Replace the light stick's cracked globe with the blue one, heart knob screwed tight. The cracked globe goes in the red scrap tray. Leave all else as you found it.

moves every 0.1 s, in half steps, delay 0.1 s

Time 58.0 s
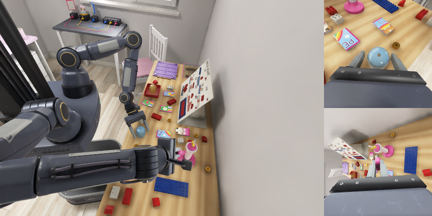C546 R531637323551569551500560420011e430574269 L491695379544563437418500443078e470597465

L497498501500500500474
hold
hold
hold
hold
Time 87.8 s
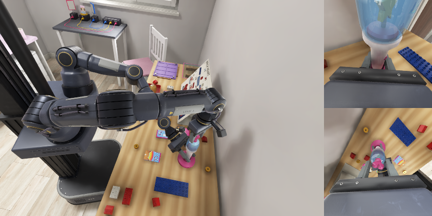C546 R554647346500600500425500434046e482576317 L559688341566541437431500428033e474629432

R497498501500388500500
R496498502500390500500
R498498503500404500500
R499498502498444499500
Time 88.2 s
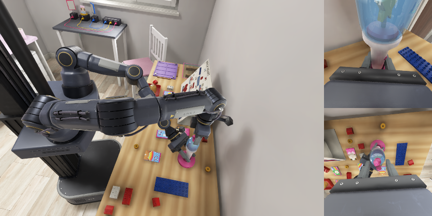C546 R554647346500600500497500400046e482579315 L559688341566541437431500428033e474629432

hold
hold
R496498502500500500460
R496498502500500500460
R497498501500500500460
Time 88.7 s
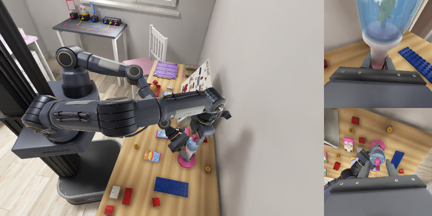C546 R554647346500600499522499402046e483579315 L559688341566541437431500428033e474629432

hold
R497498501500500500470
hold
R497498501
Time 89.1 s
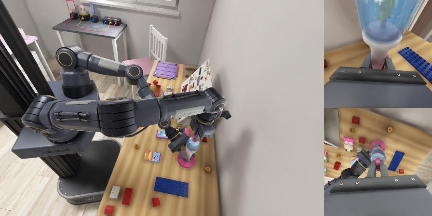C546 R554647346500600500522500402011e483579315 L559688341566541437431500428033e474628432

hold
R497498501500514500500
R497498501500556500500
R497498501500594500500
R497498501500608500500e500496507
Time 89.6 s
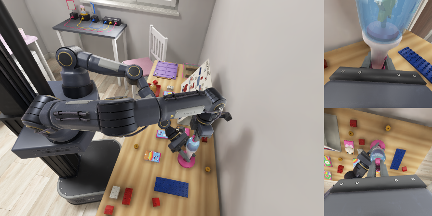C546 R554647346500600500503500400011e482579315 L559688341566541437431500428033e474628432

R497498501498610499500
R497498501498612499500
R497498501498612499500
R497498501498608499500
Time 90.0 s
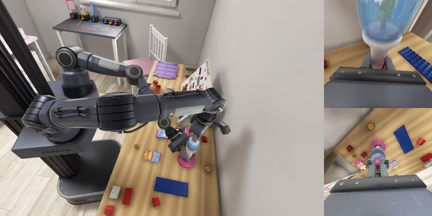C546 R554647346500600500428500430011e482576317 L559688341566541437431500428033e474629432

R497498501498610499500
R499498502498612499500e500496512
R500498500498610499500
R500498500498610499500
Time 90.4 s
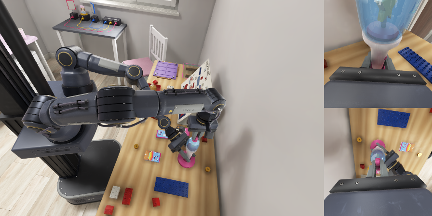C546 R554647346500600500400500506011e481574319 L559688341566541437431500428033e474629432

R497498501498612499500
R497498501498610499500
R497498501498610499500
R500498500498612499500
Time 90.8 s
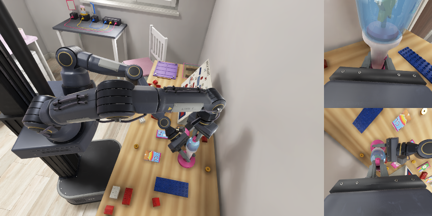C546 R554647346500600500437500578011e481571322 L559688341566541437431500428033e474629431

R500498500498612499500
R498498499498612499500e503498514
R498498499498612499500
R498498499498612499500
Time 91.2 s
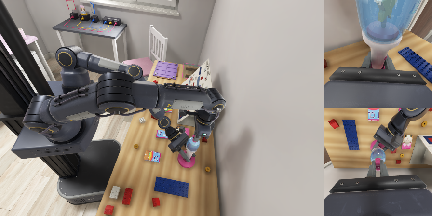C546 R554647346500600500527500596011e480569326 L559688341566541437431500428033e474628431

R498498499498608499500
R498498499498610499500
R498498499498612499500
R498498499498610499500
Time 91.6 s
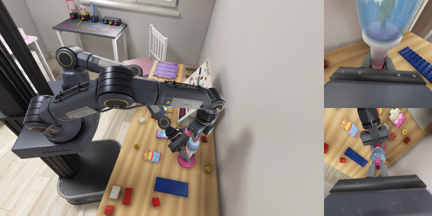C546 R554647346500600500584500554011e480568330 L559688341566541437431500428033e474628431

R498498499498610499500
R498498499498612499500e504500517
R498498499498612499500
R498498499498610499500
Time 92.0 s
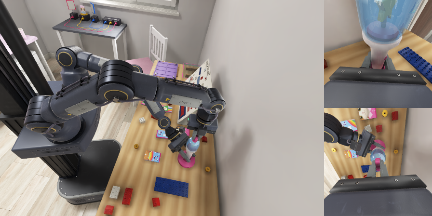C546 R554647346500600500596500473011e479566334 L559688341566541437431500428033e474628431

R497498501498610499500
R497498501498608499500
R497498501498596499500
R497498501498556499500
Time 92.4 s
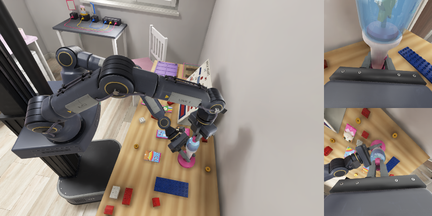C546 R554647346500600500545500411011e479565338 L559688341566541437431500428033e474629431

R498498499498516499500
hold
hold
R497498501498500499535
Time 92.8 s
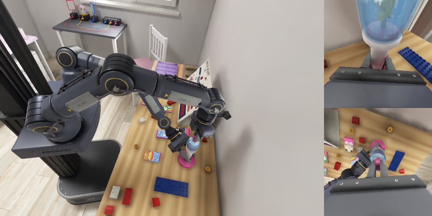C546 R554647346500600500521500402011e479565340 L559688341566541437431500428033e474629432

hold
hold
hold
hold
hold
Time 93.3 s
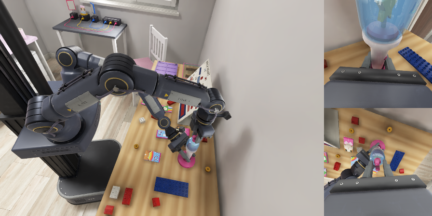C546 R554647345500600500521500402042e479565340 L559688341566541437431500428033e474629432

hold
hold
R497498501500486500500
R497498501500444500500
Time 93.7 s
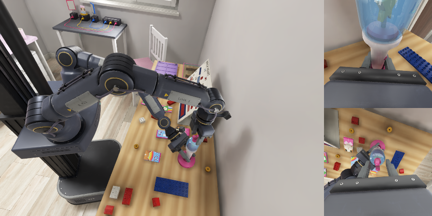C546 R554647346500600499523499403046e479565340 L559688341566541437431500428033e474629432

R497498501500408500500
R498498503500392500500
R497498501500390500500
R497498501500388500500
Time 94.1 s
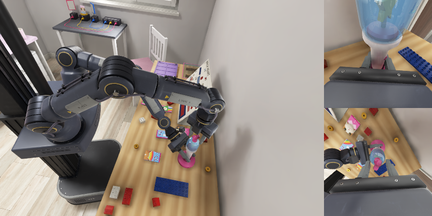C546 R554647346500600500579500439046e479566337 L559688341566541437431500428033e474629432

R497498501500388500500e506512476
R498496503500392500500
R497496501500390500500
R496498502499390502500
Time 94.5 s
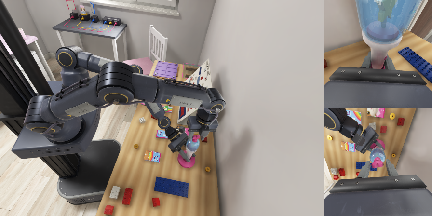C546 R554647346500600500598500518046e479567332 L559688341566541437431500428033e474629432

R496498502499390502500
R499498502500390500500
R497498501500390500500
R496500502500390500500
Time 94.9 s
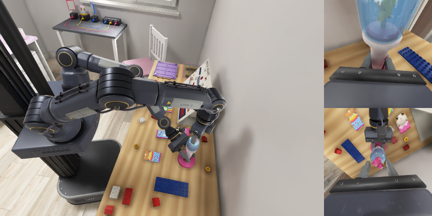C546 R554647346500600500552500585046e480568329 L559688341566541437431500428033e474629432

R496500502500390500500e507516478
R496498502500390500500
R497498501500390500500
R499498502500390500500
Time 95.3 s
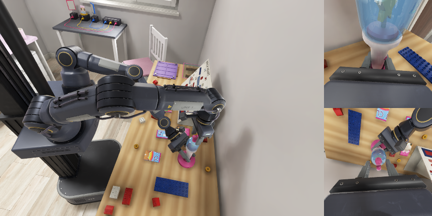C546 R554647346500600500462500592046e481571323 L559688341566541437431500428033e474629432

R499498502500390500500
R497498501500388500500
R496498502500388500500
R496498502500390500500
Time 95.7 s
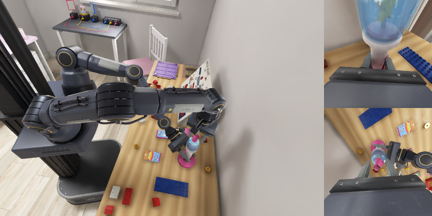C546 R554647346500600500406500533046e481573321 L559688341566541437431500428033e474629432

R497498501498390499500
R499498502498390499500e506518487
R496498502500392500500
R497498501500392500500
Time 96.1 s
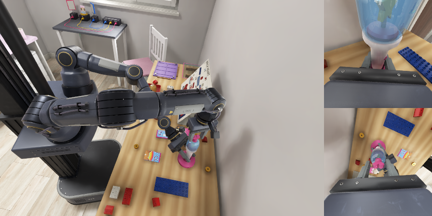C546 R554647346500600500408500462046e482575318 L559688341566541437431500428033e474629432

R496498502500390500500
R498498503500392500500
R499498502500388500500
R497498501500390500500
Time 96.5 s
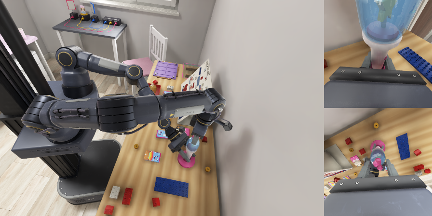C546 R554647346500600500467500406046e482577316 L559688341566541437431500428033e474629432

R497498501500404500500e505518492
R496498502500446500500
R496498502500484500500
hold
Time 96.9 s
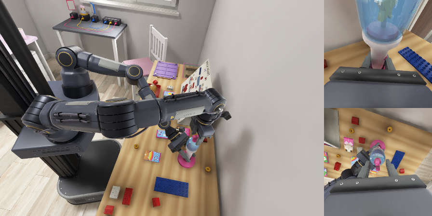C546 R554647346500600500522500402046e483580314 L559688341566541437431500428033e474629432

R499498502500500500460
R499498502500500500460
R496498502500500500460
hold
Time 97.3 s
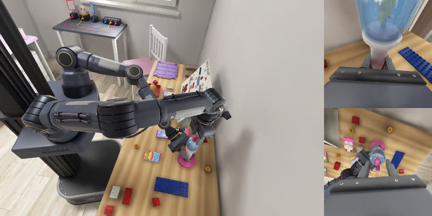C546 R554647346500600500522500402046e483580314 L559688341566541437431500428033e474629432

hold
R499498502500502500468
hold
R497498501498500499500
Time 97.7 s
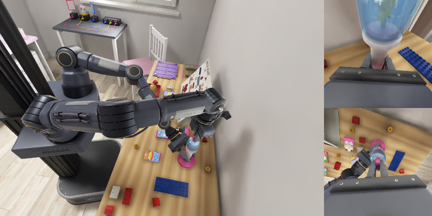C546 R554647346500600500521500402011e483580314 L559688341566541437431500428033e474629432

R497498501498512499500
R498498499498552499500
R498498499498588499500
R498498499498604499500
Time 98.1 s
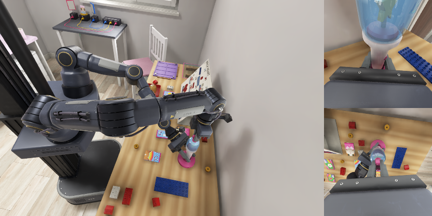C546 R554647346500600500496500400011e483579315 L559688341566541437431500428033e474629432

R497498501498606499500
R497498501498606499500e501496510
R499498502498604499500
R498498499498604499500
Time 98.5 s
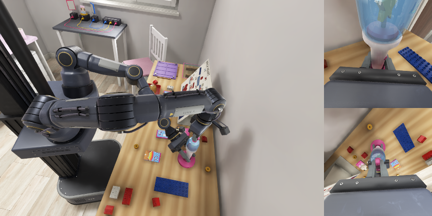C546 R554647346500600500425500434011e482577317 L559688341566541437431500428033e474629432

R498498499498604499500
R498498499498604499500
R497498501498604499500
R497498501498606499500
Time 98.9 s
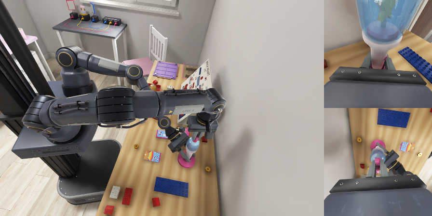C546 R554647346500600501400500506011e481574319 L559688341566541437431500428033e474628431

R499498502497606501500e501498513
R500498500497606501500
R498498499498606499500
R497498501498602499500
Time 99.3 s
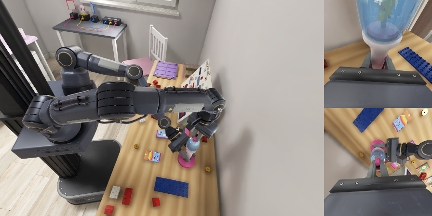C546 R554647346500600501435500576011e481572322 L559688341566541437431500428033e474628431

R497498501498606499500
R497498501498606499500
R498498499498606499500
R498498499500604500500
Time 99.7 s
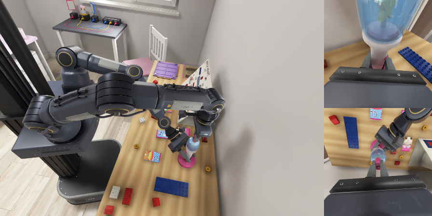C546 R554647346500600500508500600011e480570325 L559688341566541437431500428033e474629431

R498498499500604500500
R497498501498606499500
R499498502497604501500e502502516
R497498501500606500500
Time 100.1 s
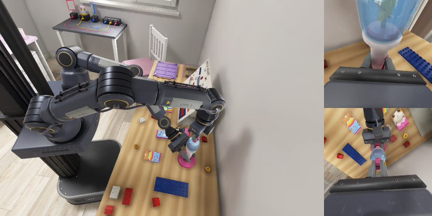C546 R554648346500600500576500565011e480568329 L559688341566541437431500428033e474628431

R498498499500606500500
R497498501498606499500
R497498501498606499500
R497498501498604499500
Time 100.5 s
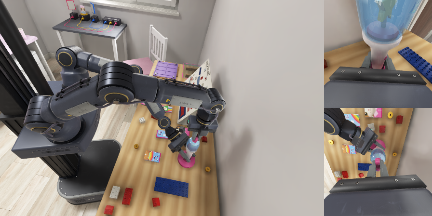C546 R554648346500600500599500490011e480567332 L559688341566541437431500428033e474628431

R498498499500604500500
R498498499498606499500
R497498501498604499500
R499498502498594499500
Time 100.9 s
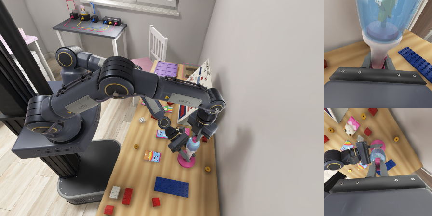C546 R554648346500600500562500422011e479566337 L559688341566541437431500428033e474628431

R497498501498580499500
R497500501498560499500e502502549
R497500501498546499500e500510584
R497498501498536499500e503520588
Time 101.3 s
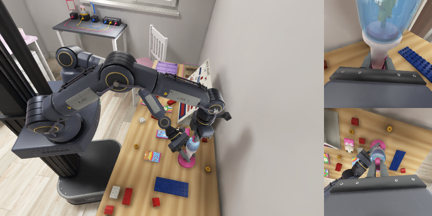C546 R554648346500600501511501401011e479566348 L559688341565541436430500429033e474629432

R498498499498530499500e504524572
R498498499498520499500e504520545
hold
hold
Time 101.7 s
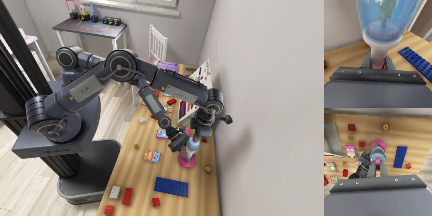C546 R554648346500600501498501400011e479569358 L559688341565541436430500429033e474629432

hold
R497496501498504499535 L496498502500496500540
L496498502500496500540
L496498502500498500540
L496498502500498500540
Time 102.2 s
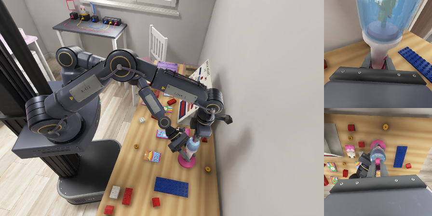C546 R554648346500600500498500400011e479568358 L559688341565541436430500429033e474629432

L496498502500498500540
L499496502498498499533
hold
hold
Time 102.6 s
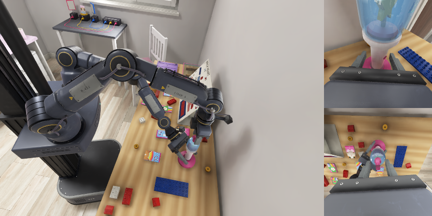C546 R554647346500600500496500400046e479568358 L559688341566541436431500428073e474629432

hold
hold
R497492501 L493494503
R497474501 L484488514
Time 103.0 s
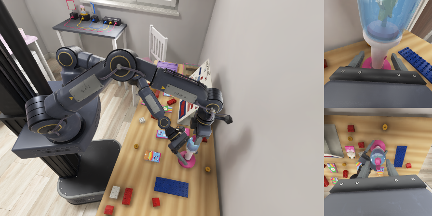C546 R554647346500600500496500400046e479568359 L559688341566540437431500428080e474629432

R496452500501498498503 L470480528
R487434494506492494500 L456470543
R478430483513486487510e462444478 L446462551
R466454468521476475500 L445450552
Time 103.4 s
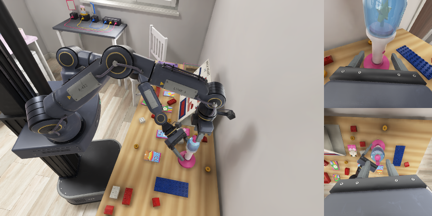C546 R554638345502600502499502400049e476564357 L553684347566540437431500428080e476623441

R458474458526470467508 L445442552
R455484456527468463500 L449442546
R455486456523468460507 L459446538
R455486456521470461500 L471458526
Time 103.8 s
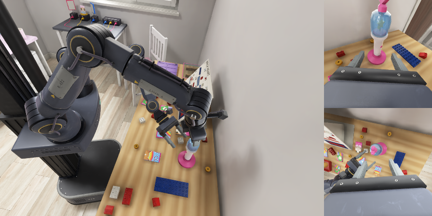C546 R545631337522595522522517404064e461547343 L541673358566540437431500428080e474608456

R453484455520470458506 L481472519
R455484459517472459500 L490486508
R460484462515476462503
R470486473511482469500
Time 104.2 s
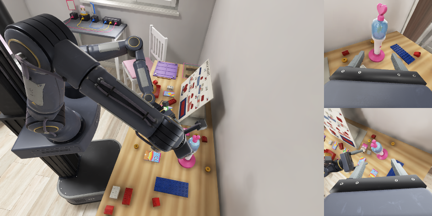C546 R536628327543580543548520415077e447540323 L537667362566541437431500428080e472602461

R482490484506490480500
R490494493501494491500
hold
R496498502500500500500
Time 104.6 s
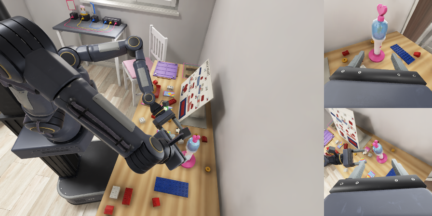C546 R532626323551570551559516420080e443540317 L537667362566541437431500428080e472602461

hold
hold
R499498502
hold
hold
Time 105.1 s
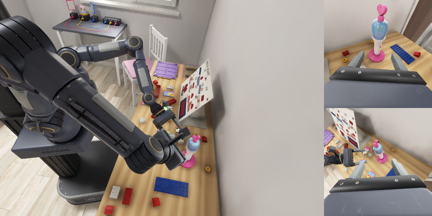C546 R532626323551570551558516420080e442540317 L537667362566541437431500428080e472602461

hold
hold
hold
hold
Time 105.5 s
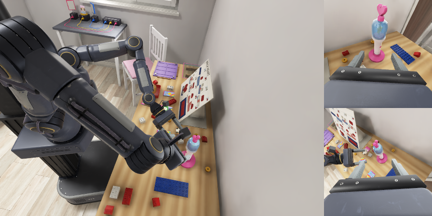C546 R532626323550570551558516420080e443540317 L537667362566541437431500428080e472602461

hold
hold
hold
hold
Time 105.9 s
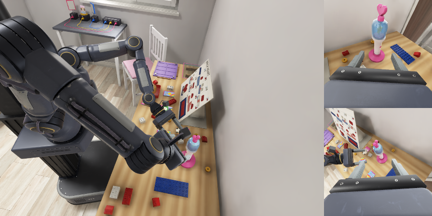C546 R532626323550570551558516420080e443540317 L537667362566541437431500428080e472602461

done
